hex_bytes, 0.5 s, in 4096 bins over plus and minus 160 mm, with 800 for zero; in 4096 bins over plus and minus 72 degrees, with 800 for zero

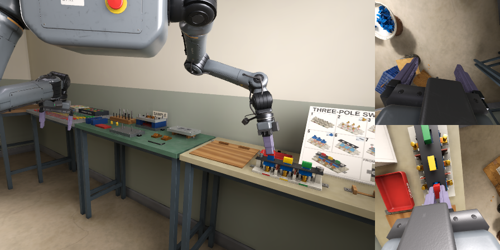R 353 250 762, 23 96 -17, -55 -1 -83, 14. L -591 218 871, -21 97 10, 90 15 41, 94. Base. Camera 334, 1 21 98, 100 -5 0

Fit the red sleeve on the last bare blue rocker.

831826823800800800FF5800800800800800800000800800800
